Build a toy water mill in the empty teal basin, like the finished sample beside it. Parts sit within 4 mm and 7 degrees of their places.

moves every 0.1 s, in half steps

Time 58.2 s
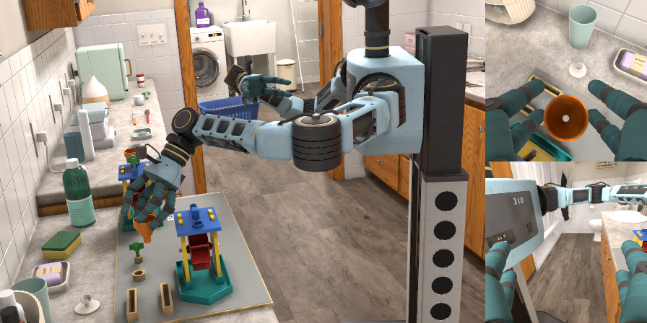C519 R510578642540507409409507460111t519434631i519566631m481566631r481434631e550615710 L438609514446571455435499576044t519530631i519470631m481469631r481531631e529572497

L594392462498530500500m500502499
L604404464498530500500
L614422468500530500500r500497500
L613450472500530500500m500503500
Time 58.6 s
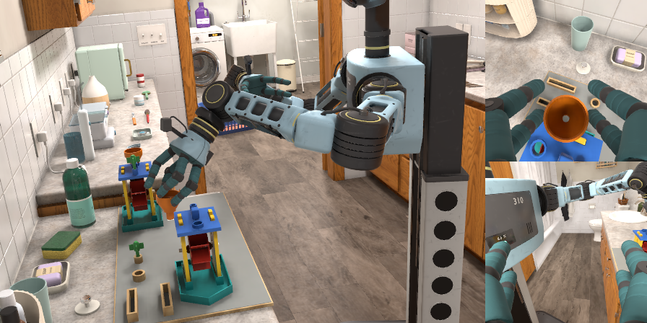C519 R510578642540507409409507460111t519434631i519566631m481566631r481434631e550615710 L453594509439570464448499586044t519530631i519470631m481469631r481531631e546568487

L604478476500528498500
L574504483500522498500
L544520492500514498500
L521522498
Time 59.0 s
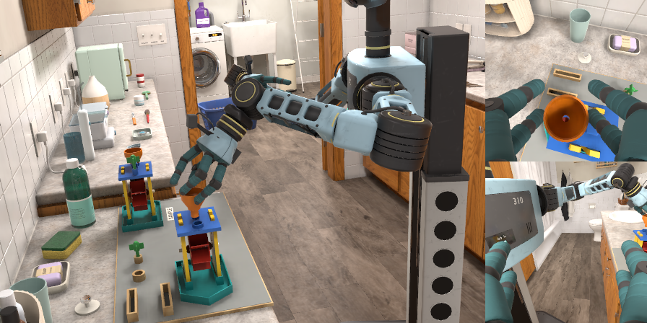C519 R510578642540507409409507460111t519434631i519566631m481566631r481434631e550615710 L464594507435571471458499591044t519530631i519470631m481469631r481531631e563569482

hold
Lm500503500
L504500501
hold
